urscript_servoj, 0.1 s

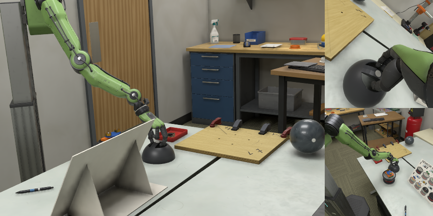R joints 17 28 38 -31 47, 475 -511 815, 0 -1 -100, 65 -76 0, 40, tips 15 19 124, 23 75 125, 6 74 125, -10 40 66. Torso joints 904. Base. Camera 133 -2298 1446, 20 95 -25, 97 -22 -5
servoj([0.3014, 0.4842, 0.6689, -0.5327, 0.8168])
rq_move(148)
set_thumb([0.015, 0.019, 0.124])
set_index([0.023, 0.075, 0.125])
set_middle([0.006, 0.074, 0.125])
set_ring([-0.010, 0.040, 0.066])
set_torso([0.904])
set_base([0.000, 0.000, 0.0000])

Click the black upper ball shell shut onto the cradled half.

servoj([0.3250, 0.4787, 0.6144, -0.5022, 0.8088])
set_ring([-0.010, 0.041, 0.066])
set_base([0.000, 0.000, 0.0001])
